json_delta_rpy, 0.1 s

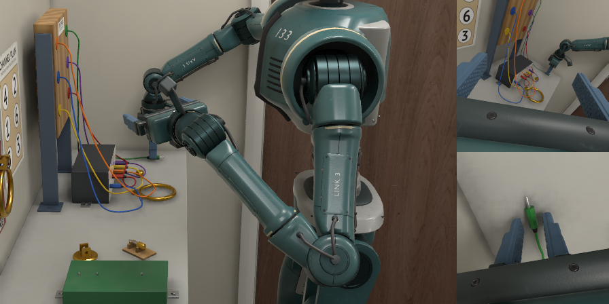R 399 -524 22, 2 1 -100, -6 100 0, 26. L 364 84 329, 42 -90 -7, -89 -43 17, 110. Base. Camera 307 1507 763, -6 -94 -34, -100 5 4

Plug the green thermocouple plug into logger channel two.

{"right": {"position": {"x": 0.3, "y": -0.4, "z": -2.2}, "grip": 0.00}}
